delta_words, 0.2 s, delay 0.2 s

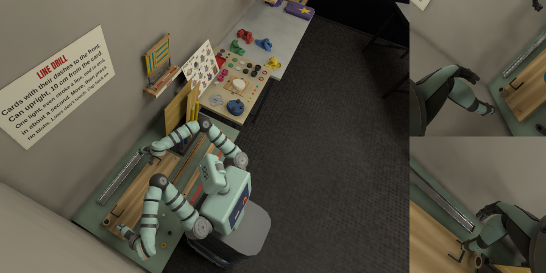R -233 1270 652, 0 100 0, -86 0 50, 64, tips 13 1 104, 18 77 105, 3 78 105. L -262 1212 212, -29 94 18, 80 34 -49, 64, tips 13 -1 105, 18 -78 105, 4 -78 105. Base. Camera 1481, 8 84 54, 100 -10 0

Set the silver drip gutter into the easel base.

R left 3 down 5 away 2 tipaway 0t500500500i500500500m500500500 L left 6 away 4 cw 1 tipleft 2 open 1t499500499i500500500m500500500 B500500500
